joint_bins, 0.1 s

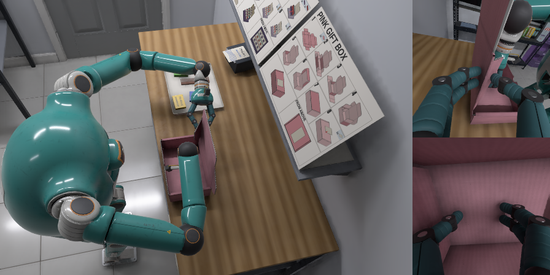R joints 84 40 -68 109 76 -91 -4, 408 -44 839, 0 1 -100, 2 100 1, 60, tips 0 -39 145, 12 38 147, -12 38 147. L joints 61 56 -32 86 134 -73 28, 495 98 997, -16 -93 -32, -98 11 17, 16, tips 0 24 144, 12 -8 145, -12 -11 146. Torso joints 446. Base. Camera 282 -591 2120, 16 49 -86, 97 -22 7

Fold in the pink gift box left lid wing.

128 128 128 128 128 128 128 92 128 129 128 128 128 128 128 128 128 133 124 127 113 132 109 117 102 128 131 128 128 123 127 128 126 127 128 128 128 128
